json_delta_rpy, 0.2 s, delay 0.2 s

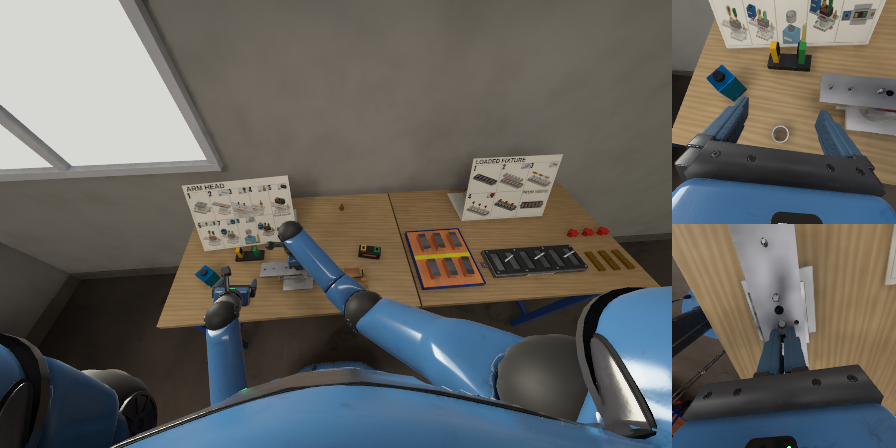R 506 109 98, 0 1 -100, 100 0 0, 9. L 429 312 142, 68 19 -71, 2 -97 -24, 94. Base. Camera 104 -5 889, 60 -4 -80, -7 -100 0

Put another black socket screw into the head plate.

{"right": {"grip": 0.21}}
